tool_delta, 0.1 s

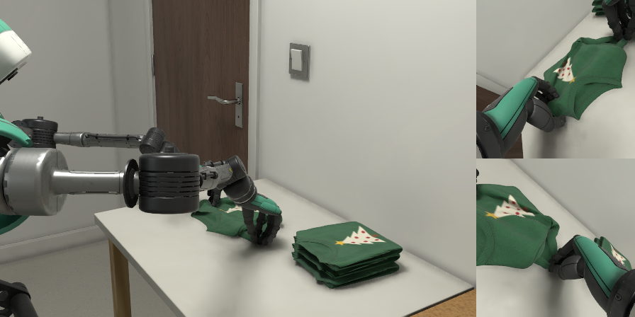R 49 577 1197, -2 100 5, 79 -2 61, 0, tips 16 39 125, 22 52 126, 3 49 125, -13 47 122, -28 49 109. L -91 574 1386, 13 99 0, -95 12 -30, 42, tips 15 -19 124, 21 -75 126, 4 -77 125, -12 -75 122, -27 -77 109. Base. Camera 593, 0 30 95, 100 -1 0

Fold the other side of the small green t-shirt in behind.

R500500502500500500501t505538480i498478490m501491495r500500500l500500500 L499499498499500501499t500500500i500501500m500501500r500500500l500500500 B500500500
